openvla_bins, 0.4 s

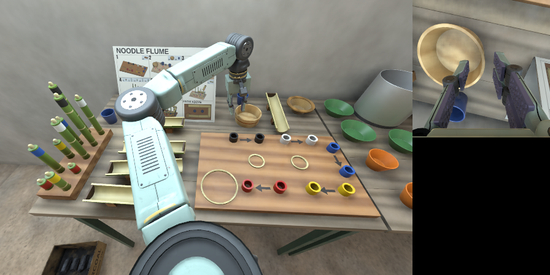R 131 -125 708, 12 65 75, -98 18 0, 36. Base. Head -8 48. Camera 519, 0 -67 -74

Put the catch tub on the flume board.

128 140 142 128 128 128 77 128 128 128 128 128
